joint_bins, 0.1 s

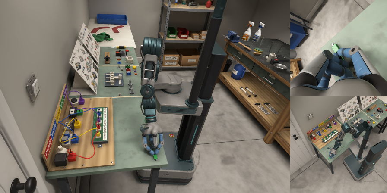R joints -12 -74 32 131 -13 -21 161, 184 484 19, -16 62 -77, 19 -74 -64, 0, tips 0 21 128, 9 0 157, 0 -19 96, -9 0 157. Torso joints 586. Base. Camera 292 1101 834, -4 -80 -59, -100 -1 8

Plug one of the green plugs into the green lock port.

128 128 124 129 128 131 129 0 128 128 128 128 128 128 128 128 128 128 128 128 128 128 128 128
